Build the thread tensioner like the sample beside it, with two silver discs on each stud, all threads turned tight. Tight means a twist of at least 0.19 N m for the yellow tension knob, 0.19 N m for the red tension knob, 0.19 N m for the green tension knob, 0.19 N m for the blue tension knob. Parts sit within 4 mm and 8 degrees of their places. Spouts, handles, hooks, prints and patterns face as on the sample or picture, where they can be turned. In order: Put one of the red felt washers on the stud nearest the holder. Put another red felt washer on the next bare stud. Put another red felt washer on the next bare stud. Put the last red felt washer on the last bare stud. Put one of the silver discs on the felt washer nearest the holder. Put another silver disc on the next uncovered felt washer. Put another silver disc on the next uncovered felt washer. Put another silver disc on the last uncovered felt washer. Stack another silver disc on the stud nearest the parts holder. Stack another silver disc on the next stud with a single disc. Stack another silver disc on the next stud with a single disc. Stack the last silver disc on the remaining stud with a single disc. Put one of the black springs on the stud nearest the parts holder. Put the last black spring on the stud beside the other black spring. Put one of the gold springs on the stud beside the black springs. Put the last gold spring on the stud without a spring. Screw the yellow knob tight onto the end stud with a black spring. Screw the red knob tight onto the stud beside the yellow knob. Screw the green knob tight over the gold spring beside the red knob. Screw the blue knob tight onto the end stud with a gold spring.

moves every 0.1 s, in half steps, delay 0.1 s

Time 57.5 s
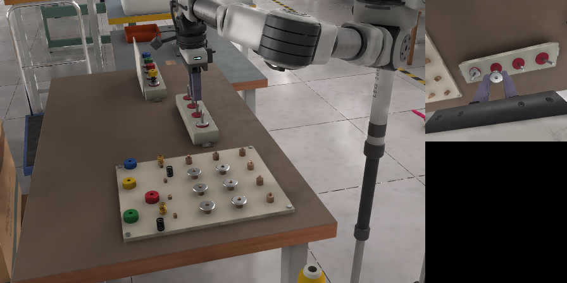C527 R483614529500600499477501597026e529558452

R500510500
R500510500
R500512500
R500512500
R500510500
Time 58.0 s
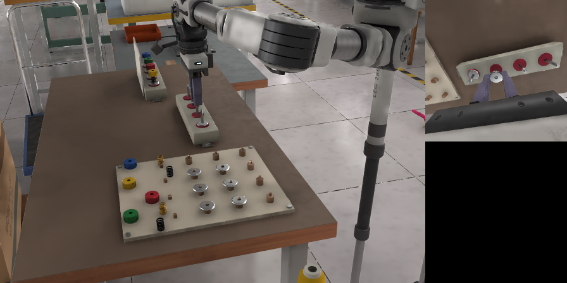C527 R484617529500600499477501597026e529559452

R500510500
R500512500
R500512500
R500512500
R500510500
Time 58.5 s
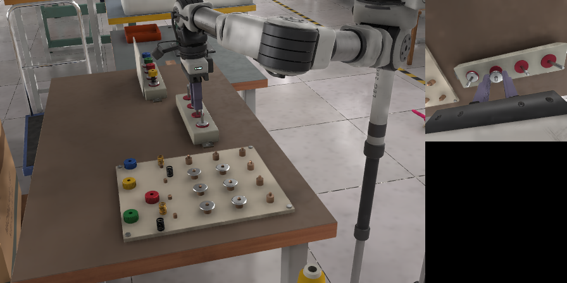C527 R484620529500600499477501597026e529561452

R500510500
R500510500
R500512500
R500512500
R500512500
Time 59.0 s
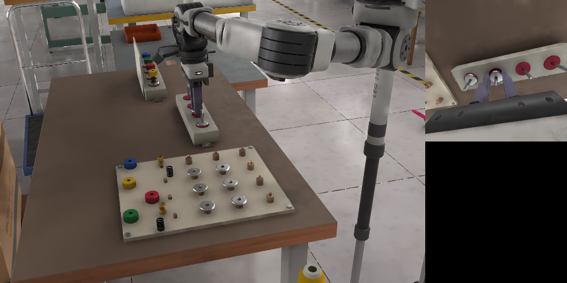C527 R483623529500600499477501597026e528562452

R500510500
R500508502500500500510
hold
hold
hold
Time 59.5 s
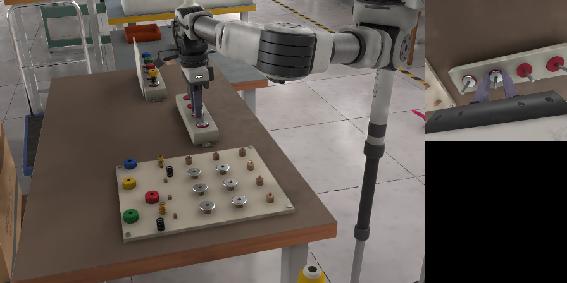C527 R484625529500600499477501597026e528563452

hold
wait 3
R500490498
R500476498
R500458500
R501446496
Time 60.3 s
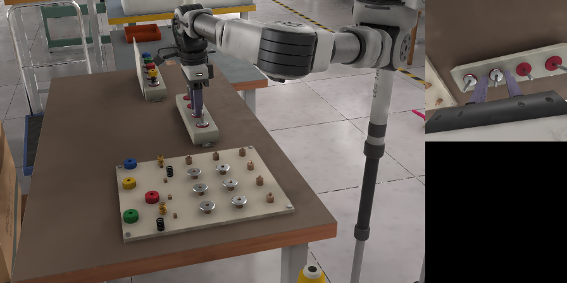C527 R483623529500600499477501597036e528562452

R506444471500498500500
R512452444500496500500
R519472419500492500500
R523494404502488500500e580498440
R526504395502486500500e587506441
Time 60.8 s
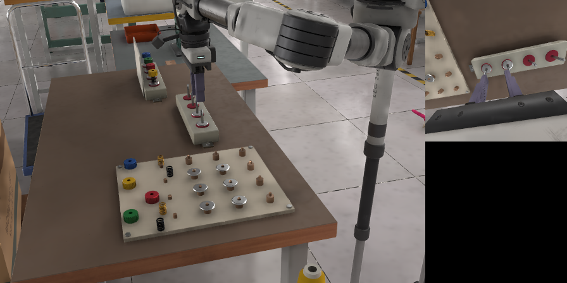C527 R486611519499600499474501597036e537557445

R525506393500486500500
R523506394498486500500
R523506394498486498500
R525504393500486498500
R524506396500488500500
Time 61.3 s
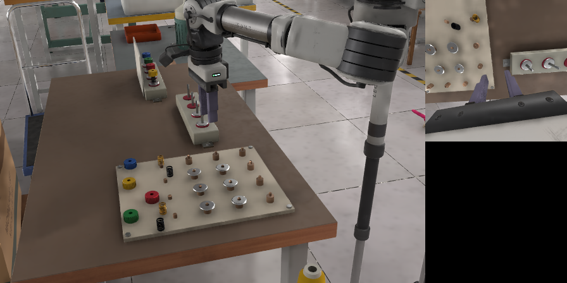C527 R493612491500600499462501592036e560560432

R523512402500488500500
R520520414500486500500
R514538441498486500500
R506552469498486500500
R501552490500486500500
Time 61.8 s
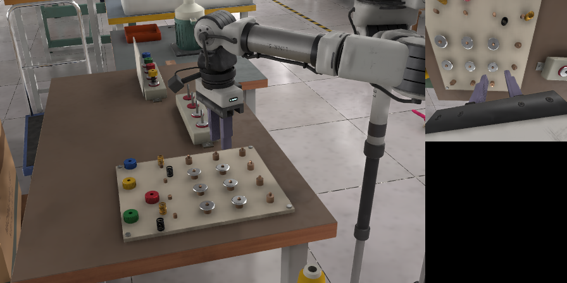C527 R499617467500600500451500587036e579565426

R500544498500488498500
R500532500500490500500
R500524502500492500500
R500516500
R500512502
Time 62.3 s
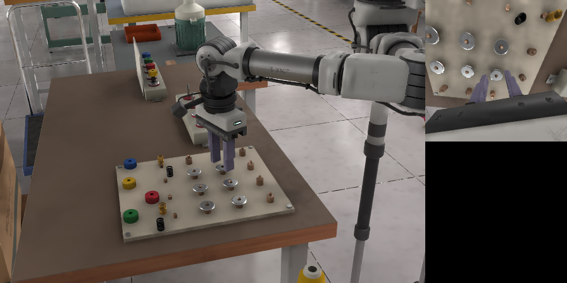C527 R499628466500600500442500582036e579569426

R500506500
hold
hold
R500500500500500500486
hold
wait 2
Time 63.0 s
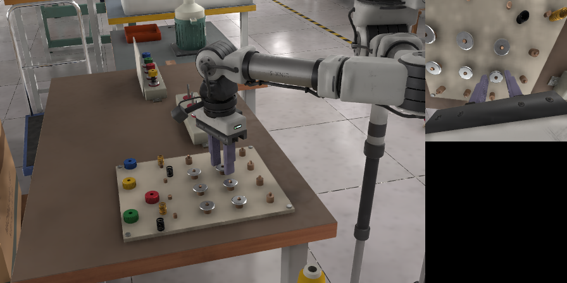C527 R499629466500600500442501581036e579570425

hold
hold
R500496500
R500490500500500500494
R500480500
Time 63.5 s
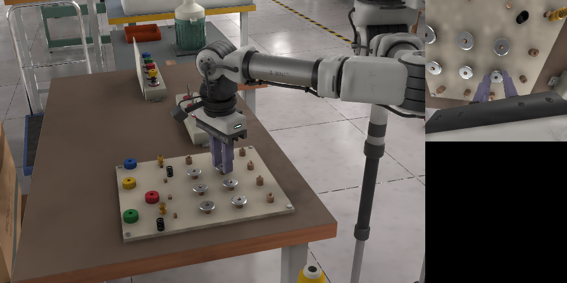C527 R499629466500600500442501581026e579570425

R500468500
R500454502
R498438502500504500500
R495434521500508500500
R489440552500510500500
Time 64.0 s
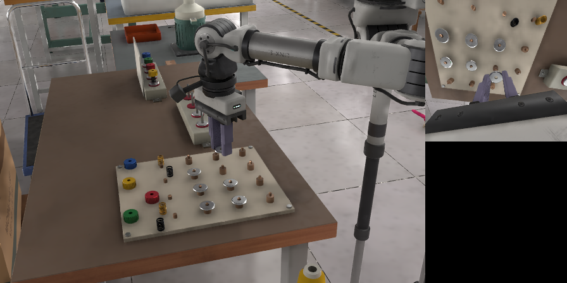C527 R499617467500600500443500582026e579565426

R483458579500510500500
R479480592500512500500
R477494598500512500500
R478500600500512500500
R478500600500512500500
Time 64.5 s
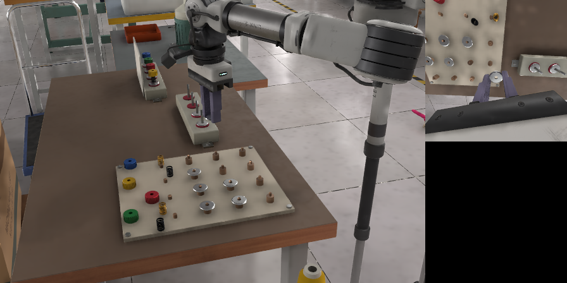C527 R493609489500600499452501588026e564558431

R478498600500512500500
R478498600502512500500
R476498600502512500500
R475498598500512500500
R477498598500512502500
